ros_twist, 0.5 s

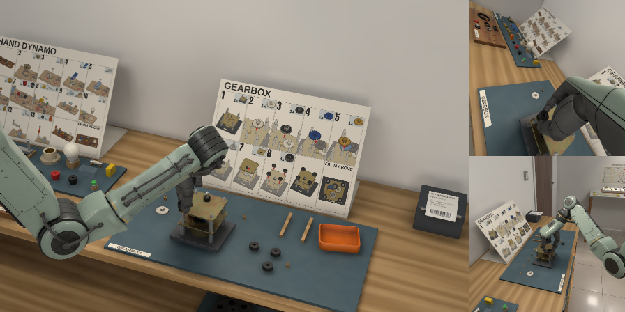R 491 -304 982, 1 1 -100, 85 52 2, 11, tips 20 36 148, 20 78 151, 8 54 76, -13 50 68. Camera -777 -712 1944, 83 19 -53, 25 -97 4

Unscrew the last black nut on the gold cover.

twist: {linear: {x: 0.000, y: 0.001, z: 0.000}, angular: {x: -0.01, y: 0.00, z: -1.36}}
gripper: {position: 0.015}
thumb: {thumb_x: 0.001, thumb_y: -0.006, thumb_z: 0.000}
index: {index_x: 0.000, index_y: 0.007, index_z: -0.002}
middle: {middle_x: 0.000, middle_y: 0.000, middle_z: 0.000}
ring: {ring_x: 0.000, ring_y: 0.000, ring_z: 0.000}
